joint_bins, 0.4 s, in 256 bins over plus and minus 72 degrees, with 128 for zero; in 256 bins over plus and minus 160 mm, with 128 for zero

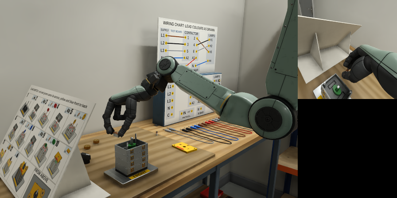R joints -23 4 108 32 -77 -16, 474 326 150, -17 29 -94, 68 73 11, 19, tips 20 37 149, 30 75 150, 8 76 150, -13 49 77. Torso joints 796. Base. Camera -262 517 399, 91 -37 -19, -38 -93 2

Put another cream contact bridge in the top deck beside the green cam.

123 114 147 120 130 142 34 128 128 128 128 128 128 128 128 128 128 128 128 128 128 128 128
